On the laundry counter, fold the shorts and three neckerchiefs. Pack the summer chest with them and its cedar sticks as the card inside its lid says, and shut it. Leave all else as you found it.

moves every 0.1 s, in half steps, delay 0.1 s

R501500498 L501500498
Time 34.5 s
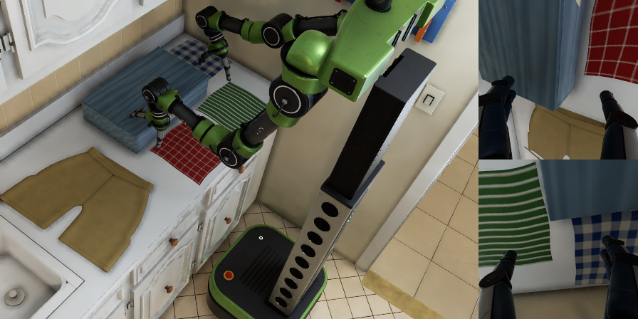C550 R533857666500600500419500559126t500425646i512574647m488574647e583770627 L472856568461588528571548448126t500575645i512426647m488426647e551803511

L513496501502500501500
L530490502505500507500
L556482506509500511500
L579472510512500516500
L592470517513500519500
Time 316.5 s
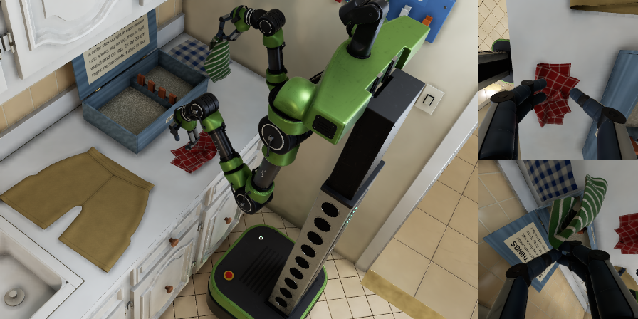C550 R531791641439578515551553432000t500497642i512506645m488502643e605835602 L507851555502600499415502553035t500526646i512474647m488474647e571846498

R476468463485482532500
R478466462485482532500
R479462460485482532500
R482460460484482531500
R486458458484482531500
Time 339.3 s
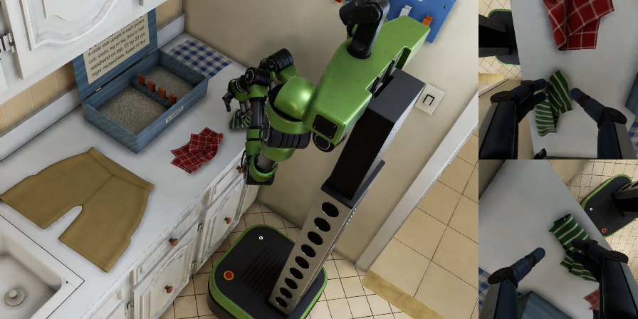C550 R585860645500600500534501406039t500471646i512528647m488528647e647846577 L555860609502600498421503562036t500527646i512474647m488474647e575841521

L505506497500506500500t500499500
L508514497500514500500t500498500i500501500
L512524495500524500500t500495498i500504499m500503499
L514534493502530501500t500497500i500503500m500503500
L514540493502534501500t500494498i500505499m500505499
L511542494501536498500t500498500i500502500m500502500
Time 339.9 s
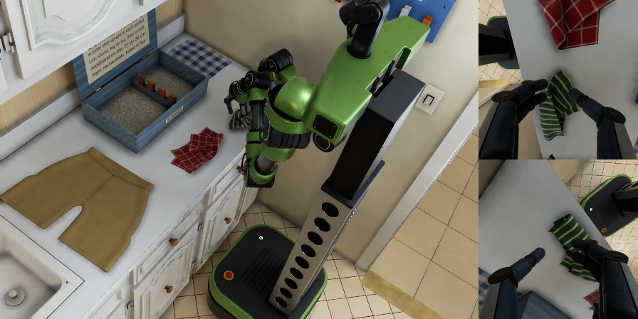C550 R585860645500600500534501406039t500471646i512528647m488528647e647846577 L557864608501600498431502573030t500524645i512477646m488477646e576842517

L510544495501536498500t500496499i500503499m500503499
L508546497501532498500t500491497i500508498m500507498
L507550498500522500500t500499500i500501500m500501500
L504550498t500495499i500504499m500504499
L504546498t500506503i500496502m500497502
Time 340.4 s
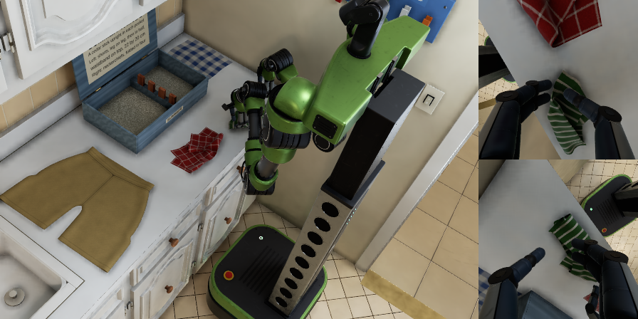C550 R585860645500600500534501406039t500471646i512528647m488528647e647846577 L559874607501600497450503586018t500517643i512482645m488482645e576844512

L501536498t500505502i500497501
L501522498
hold
hold
hold
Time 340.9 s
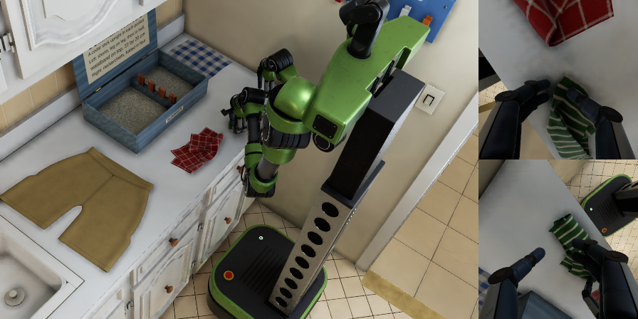C550 R585860645500600500534501406039t500471646i512528647m488528647e647846577 L559880607501600498450503587025t500522646i512479646m488479647e576844510

hold
L501504498
L501508498
L501510498
L501510498t500499500m500501500
L501512498t500496499i500503499m500504499
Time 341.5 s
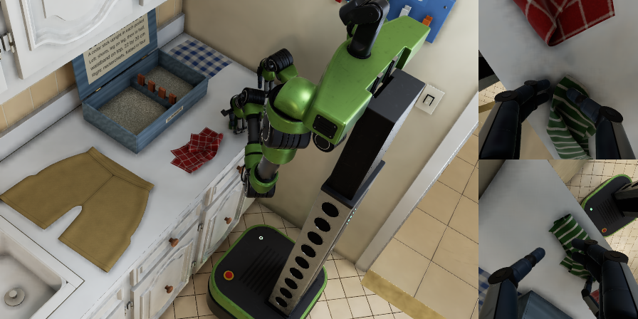C550 R585860645500600501534501406039t500471646i512528647m488528647e647846577 L559880608501600498450502587025t500521645i512479646m488479647e576844510

L501510498t500497500i500503500m500503500
Lt500499500i500501500m500502500
L501508496t500496499i500503499m500504499
Lt500501501i500500501m500501500
Lt500498500i500502500m500503499
Lt500503501i500499500m500499500
Lt500499500i500502499m500502499
Lt500496499i500504499m500504499
Lt500495499i500505499m500505499
hold
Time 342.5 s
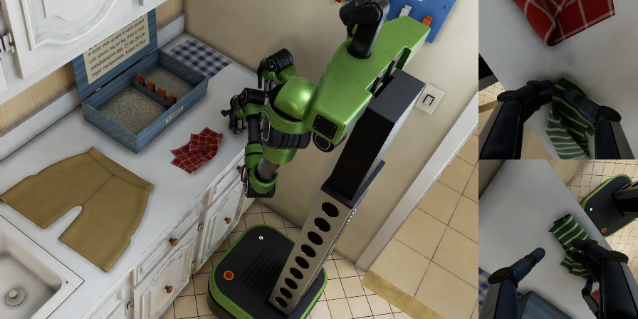C550 R585860645500600501534501406039t500471646i512528647m488528647e647846577 L559881608501600498450502587013t500516644i512485646m488486645e576844510

Lt500497499m500503499
Lt500497500i500502500m500503500
L501506498
L501506498i500502500
L501508498t500498500i500502500m500502500
Li500503499m500502499
hold
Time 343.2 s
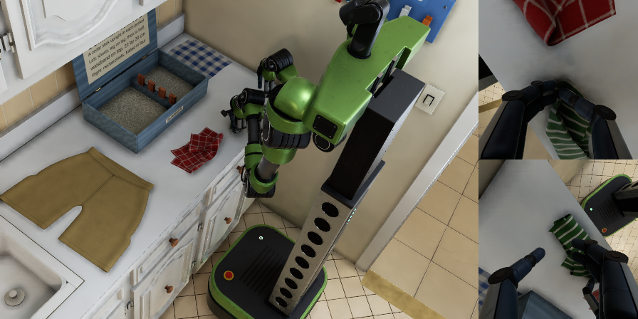C550 R585860645500600501534501406039t500471646i512528647m488528647e647846577 L559881608501600498450502587001t500509642i512490645m488492644e576844510

Li500502500m500502500
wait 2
Lt500499501i500501500m500502500
hold
Lt500499500i500501500
Lt500499500i500502500m500502500
L501508496t500499500
hold
Lt500498500
Lm500502500
hold
Li500502499
Lm500503499
hold
Lt500496499i500504499m500504499
Lt500490496i500508497m500508496
L500506497t500487494i500510496m500511495
L500504497i500510496m500512495
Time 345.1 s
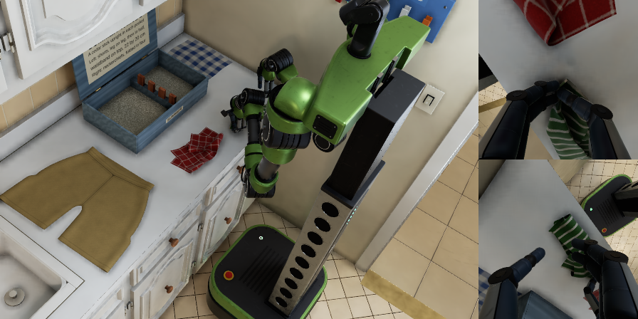C550 R585860645500600501534501406039t500471646i512528647m488528647e647846577 L559881608501600498450502587000t500506643i512494645m488494645e576844510

L500500497
L501492498t500488494
L500484500t500487494i500510496
L499470502i500510495
L497462500
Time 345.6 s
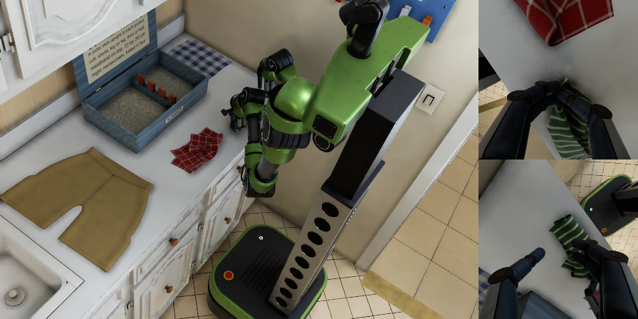C550 R585860645500600500534501406039t500471646i512528647m488528647e647846577 L559878607501600497450503587000t500506643i512494645m488495645e576844511

L497456503500496500500t500487493m500512494
L497456503500490500500i500511495
L496456507500480500500
L498458509500472500500
L498464511500472500500
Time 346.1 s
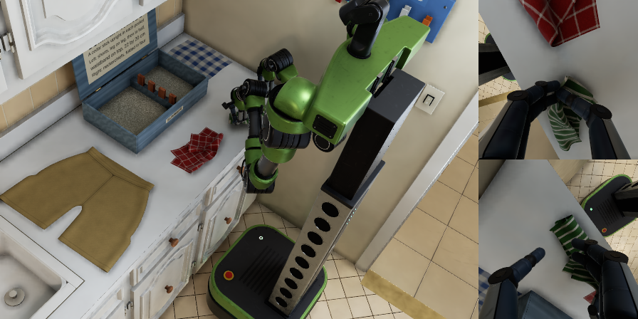C550 R585860645500600501534501406039t500471646i512528647m488528647e647846577 L558868609501600498442503581000t500506643i512494645m488495645e576843515

L499472510500476500500
L500484506
hold
hold
hold
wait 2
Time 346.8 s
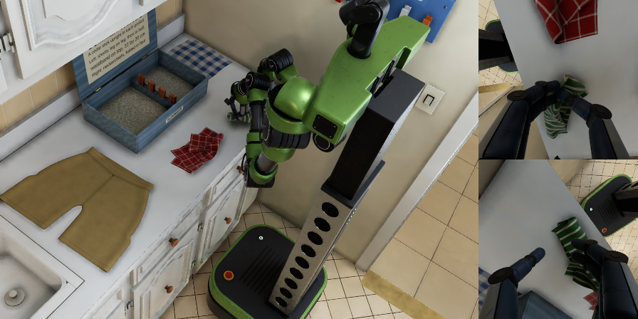C550 R585860645500600500534501406039t500471646i512528647m488528647e647846577 L558864610502600498434503575000t500506643i512494645m488495645e576842519

L498500499
L500494497500498500500
L501486496
L502474494500498500500
L502466491500498500500
L502460491500496500500
L504460490
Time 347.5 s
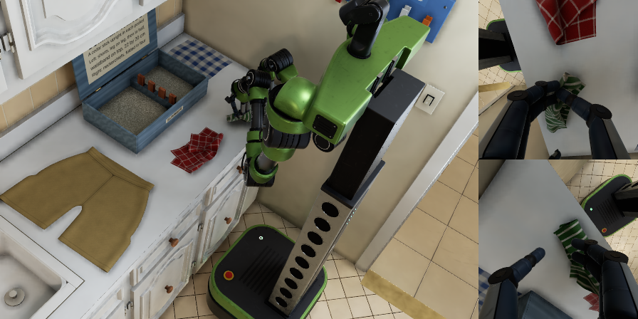C550 R585860645500600500534501406039t500471646i512528647m488528647e647846577 L558860609502600498432503574000t500506643i512494645m488495645e576841520

L502466491500496500500
L502476491
L501486496
hold
hold
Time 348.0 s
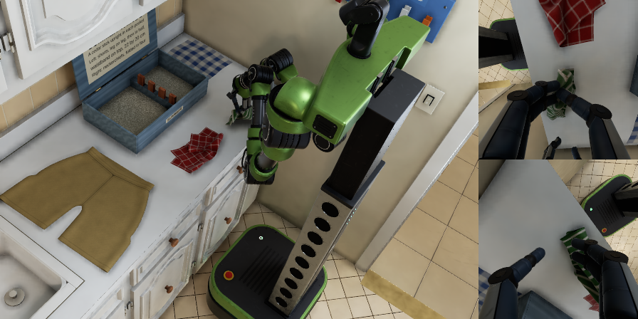C550 R585860645500600500534501406039t500471646i512528647m488528647e647846577 L559853608502600498431502572000t500506643i512494645m488495645e576841522

hold
hold
R499504492500498500500t500499500i500501500m500501500
R498510485t500498500i500503500m500503500
R494518473498496499500
R492524469498494499500t500497500i500503500m500504500
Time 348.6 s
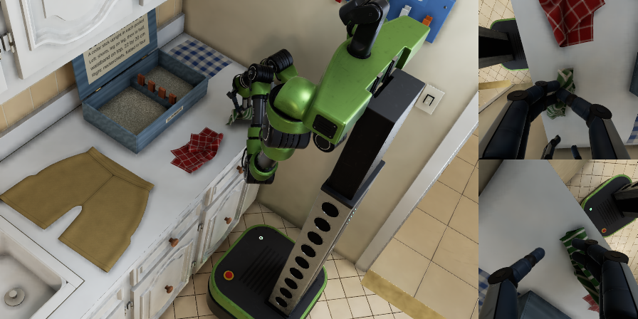C550 R585861644500600500535500406042t500470646i512529647m488529647e648846576 L559853608502600498431503572000t500506643i512494645m488495645e576841522

R489528467497492500500
R489530470497492500500t500497500i500502500m500503500
R490532472497492500500i500502500
R490532478500492500500
R490536481500492500500
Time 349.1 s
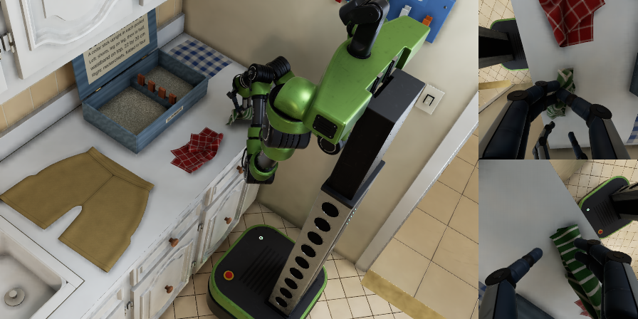C550 R583867638501600499540499408048t500466646i512532647m488533647e652845573 L559853608502600498431503572000t500506643i512494645m488495645e576841522

R492538482500492500500
R492540485499492502500
R493540486499492502500
R495536490500494500500
R497530492
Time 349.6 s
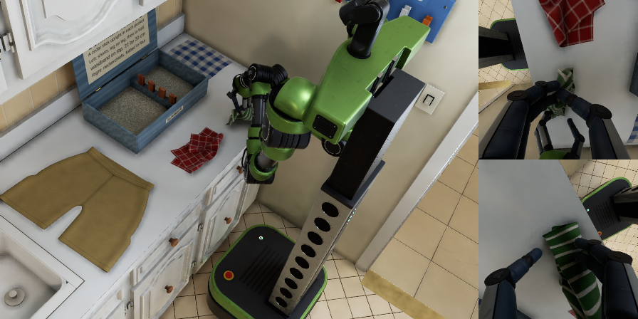C550 R581875634501600498545498411049t500466646i512533647m488533647e655845572 L559853608502600498431503572000t500506643i512494645m488495645e576841522

R498518496502498501500
hold
hold
hold
R500502497t500501500
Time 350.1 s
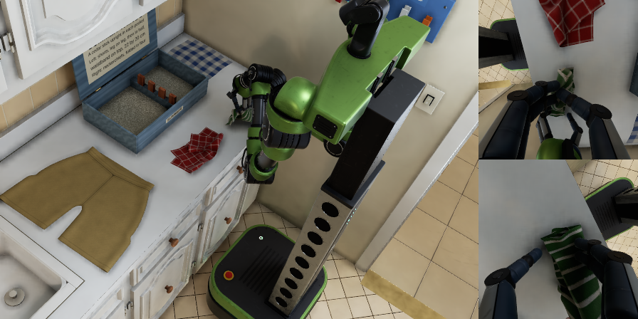C550 R580878634500600499547499411049t500466646i512533647m488533647e656845571 L559853608502600498431503572000t500506643i512494645m488495645e576841522

R501502496t500504499i500497500m500497500
R500500494t500504500
R500500494i500498500m500498500
R500500494t500506499i500495499m500495499
R500502494t500505500i500495500m500495500
R501502493i500495500m500495500
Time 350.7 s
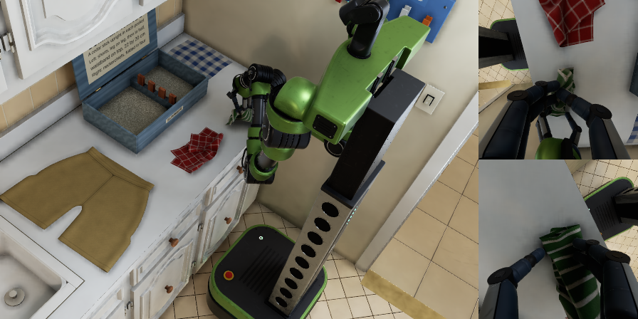C550 R580878633500600499546499411037t500473645i512528646m488528646e657844571 L559853608502600498431503572000t500506643i512494645m488495645e576841522

R501500493t500504500i500496500m500496500
R500500494t500503500i500495500m500495500
R500500494i500498500m500498500
Rt500506498i500495499m500496499
Rt500510497i500493498m500493498
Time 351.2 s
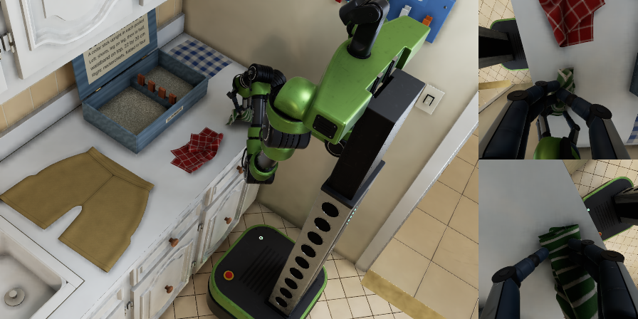C550 R580878632500600499547499411028t500478645i512523646m488523646e657844571 L559853608502600498431503572000t500506643i512494645m488495645e576841522

Rt500510497i500492498m500492498
Rt500508498
Rt500505499i500495499m500495499
Rt500494503i500504502m500504502
Rt500496502i500501501m500501501
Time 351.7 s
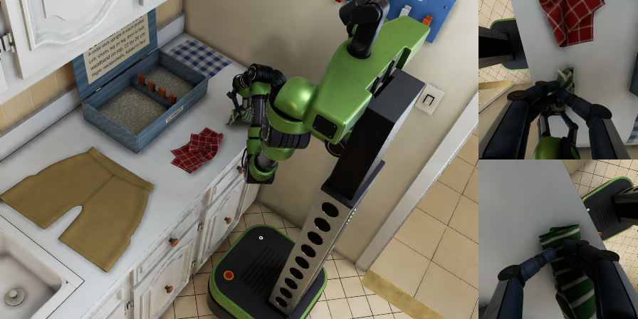C550 R580878632500600499547499411010t500488643i512515645m488515645e657844571 L559853608502600498431503572000t500506643i512494645m488495645e576841522

Rt500496503i500501502m500501502
Rt500499501i500500501m500500501
Rt500504499i500497499m500497499
Rt500501500i500499500m500499500
Rt500504499i500497499m500497499
Rt500498501i500499501m500499501
Rt500501500i500499500m500499500
Rt500498501i500500501m500500501
Rt500502500i500499500m500499500
Rt500501501i500498501m500498501
Rt500503499i500498499m500498499
Rt500500501i500499500m500498500
Rt500503499i500497499m500497499
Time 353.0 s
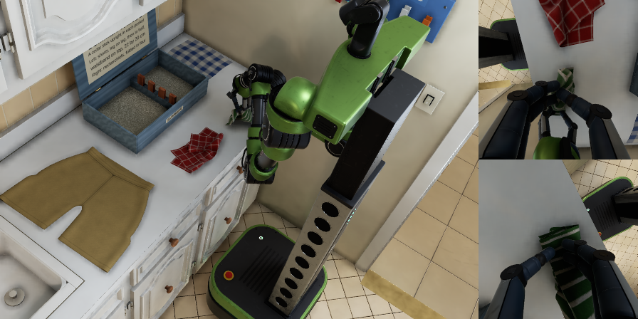C550 R580878632500600499547499411007t500488645i512512646m488512646e657844571 L559853608502600498431503572000t500506643i512494645m488495645e576841522

Rt500501501i500498501m500498501
Rt500503499i500498500m500499500
Rt500506498i500496499m500496499
Rt500510496i500492497m500492497
Ri500493497
Rt500506498i500495498
Rt500504499i500496499m500496499
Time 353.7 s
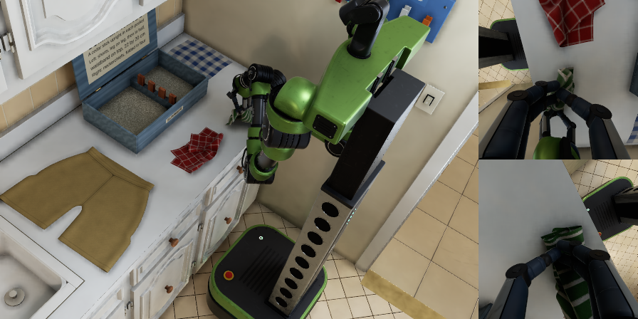C550 R580878632500600499547499411000t500497643i512505645m488505645e657844571 L559853608502600498431503572000t500506643i512494645m488495645e576841522

hold
Rt500504498i500496499m500496499
Ri500496499
Rt500505498m500496498
Ri500496498
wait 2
R505494504t500503499i500497499m500497499
R508486509t500498500i500501500m500501500
R509476511t500489502i500509501m500508501
R509474511t500490503i500507502m500507502
R508472507t500486503i500512502m500512502
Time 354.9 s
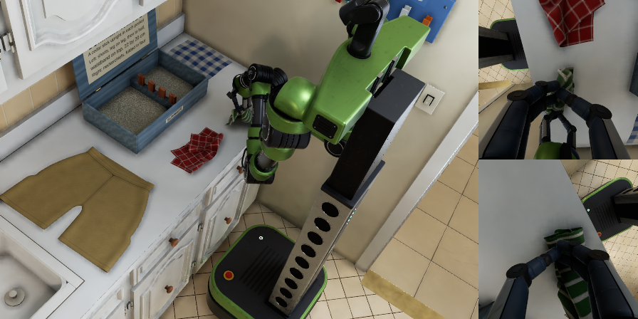C550 R581875633500600499547499411000t500492644i512509645m488508645e656845571 L559853608502600498431503572000t500506643i512494645m488495645e576841522

R505470504500504500500t500493501i500506501m500506501
R501470498500506500500t500491500i500509500m500509500
R501470496500508500500t500497500i500503500m500503500
R501472493500508500500t500493500i500507500m500507500
R502474491498508499500t500496500i500504500m500504500
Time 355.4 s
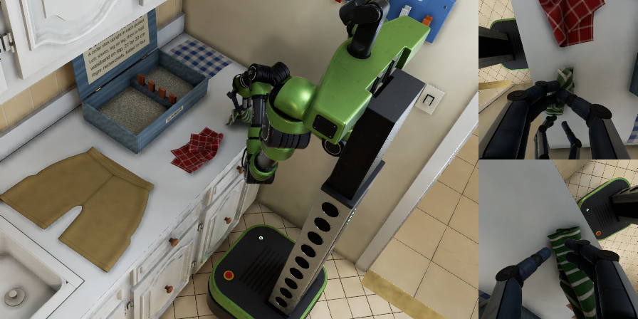C550 R582868634500600499543499410022t500480646i512519647m488519646e654845572 L559853608502600498431503572000t500506643i512494645m488495645e576841522

R502482494500506500500t500493500i500507500m500507500
hold
Rt500497500
hold
hold
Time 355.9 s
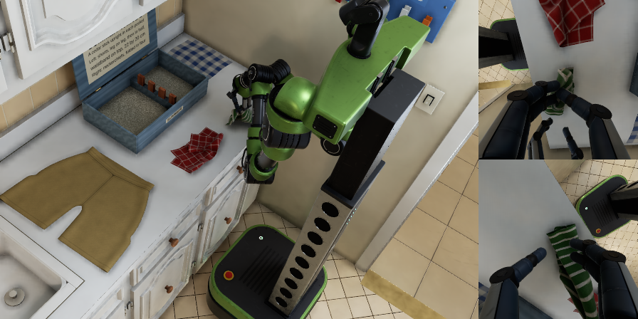C550 R582865633500600499540499408036t500473646i512526647m488526647e654845573 L559853608502600498431503572000t500506643i512494645m488495645e576841522

Rt500497500i500503500m500503500
hold
hold
hold
Rt500497500i500503500m500503500
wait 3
Rt500497500i500503500m500503500
Rm500503500
hold
hold
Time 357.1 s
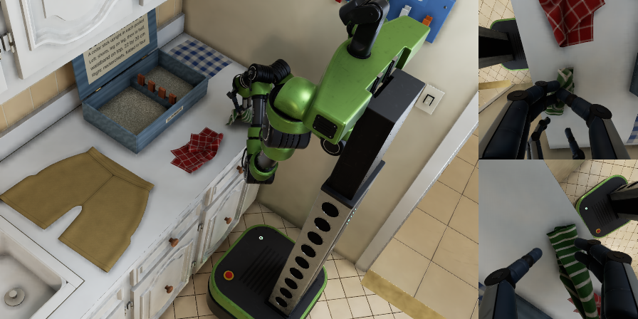C550 R582865633500600499540499409051t500465646i512534647m488534647e654845573 L559853608502600498431503572000t500506643i512494645m488495645e576841522

Rt500497500i500504500m500504500
hold
Ri500503500m500503500
hold
Rt500496500i500503500m500503500
hold
Rt500497500
hold
